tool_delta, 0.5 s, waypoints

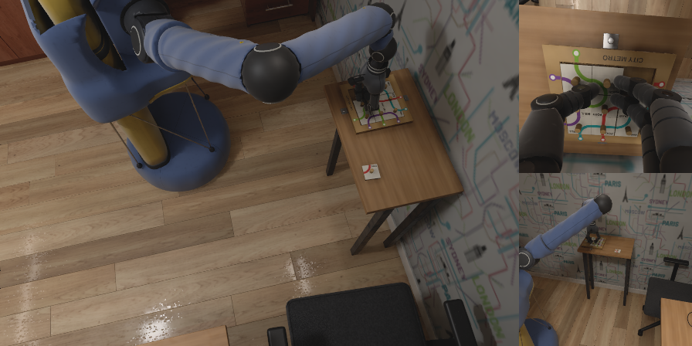R 307 1171 782, 1 100 0, -22 0 98, 17, tips 0 -20 177, 15 21 178, -15 18 178. Base. Camera 1994, -5 91 41, 100 5 0

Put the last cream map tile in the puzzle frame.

R507465475500500500499t500500500i500497500m500500500 B500500500
